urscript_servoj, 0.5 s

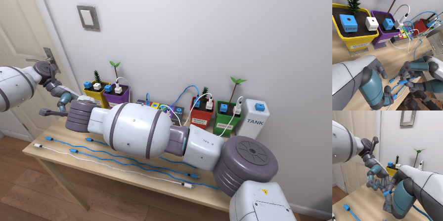R joints 119 -2 -85 91 36 -61 95, 712 439 117, 6 51 -86, 94 24 22, 1, tips 23 43 132, 27 70 135, 9 58 83. L joints 128 59 -101 57 137 -99 1, 723 485 91, -75 -50 -43, -64 43 63, 13, tips 24 -35 133, 26 -82 135, 9 -54 93. Torso joints 284. Base. Camera 334 -27 578, 74 18 -65, 25 -97 2
servoj([2.0785, -0.0291, -1.4867, 1.5820, 0.6338, -1.0615, 1.6554]) # right
rq_move(253) # right
set_thumb([0.023, 0.043, 0.132]) # right
set_index([0.027, 0.070, 0.135]) # right
set_middle([0.009, 0.058, 0.083]) # right
servoj([2.2379, 1.0290, -1.7635, 0.9876, 2.3893, -1.7288, 0.0164]) # left
rq_move(227) # left
set_thumb([0.024, -0.035, 0.133]) # left
set_index([0.026, -0.082, 0.135]) # left
set_middle([0.009, -0.054, 0.093]) # left
set_torso([0.284])
set_base([0.000, 0.000, 0.0000])

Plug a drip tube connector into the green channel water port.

servoj([2.1384, 0.0121, -1.4441, 1.7617, 0.7118, -1.1198, 1.6503]) # right
rq_move(255) # right
set_thumb([0.027, 0.065, 0.120]) # right
set_index([0.032, 0.049, 0.121]) # right
set_middle([0.009, 0.057, 0.081]) # right
rq_move(228) # left
set_thumb([0.024, -0.034, 0.133]) # left
set_middle([0.009, -0.054, 0.092]) # left
set_base([0.000, 0.000, -0.0002])
